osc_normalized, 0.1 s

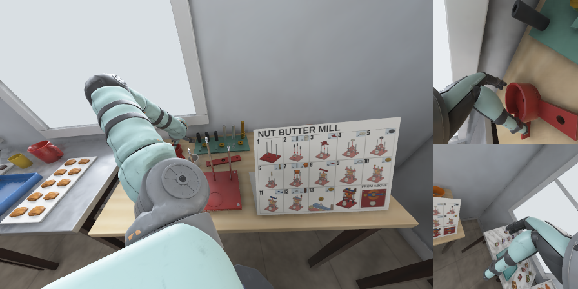R 457 -99 1419, 0 0 -100, 100 0 0, 81, tips 13 -10 103, 18 89 104, 3 90 105. L 112 742 885, -45 13 -88, -27 -96 0, 81, tips 13 9 103, 20 -87 105, 6 -89 105. Base. Head 63 37. Camera 99 80 1376, 28 71 -65, 88 -46 -11

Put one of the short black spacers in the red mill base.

[-0.002, -0.002, 0.001, 0.000, 0.000, 0.000, -1.00, 0.000, 0.000, 0.000, 0.000, 0.000, 0.000, 0.000, 0.000, 0.000, -0.001, 0.002, 0.089, 0.000, 0.000, 0.000, -1.00, 0.000, 0.000, 0.000, 0.000, 0.000, 0.000, 0.000, 0.000, 0.000, 0.000, 0.000, 0.000, 0.000, 0.000]
